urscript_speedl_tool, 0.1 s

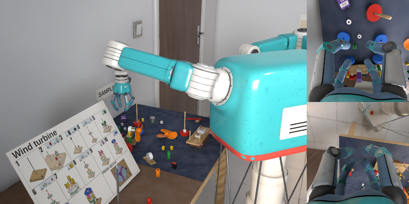R 406 528 1353, -1 100 -1, -90 -1 -44, 22, tips 0 -18 123, 18 0 123, 0 18 123, -18 0 123. L -147 572 1373, 0 100 0, 87 0 49, 45, tips 0 29 123, 29 0 123, 0 -29 123, -29 0 123. Base. Camera 689, 0 37 93, 100 1 0

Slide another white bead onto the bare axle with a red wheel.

speedl(in_tool([0.000, 0.000, 0.000, 0.00, 0.00, 0.00]), a=5) # right
rq_move(210) # right
set_thumb([0.000, 0.000, 0.000]) # right
set_index([0.000, 0.000, 0.000]) # right
set_middle([0.000, 0.000, 0.000]) # right
set_ring([0.000, 0.000, 0.000]) # right
speedl(in_tool([0.142, 0.031, 0.126, -0.01, 0.00, -0.08]), a=5) # left
rq_move(165) # left
set_thumb([0.000, 0.000, 0.000]) # left
set_index([0.000, 0.000, 0.000]) # left
set_middle([0.000, 0.000, 0.000]) # left
set_ring([0.000, 0.000, 0.000]) # left
set_base([0.000, 0.000, 0.00])
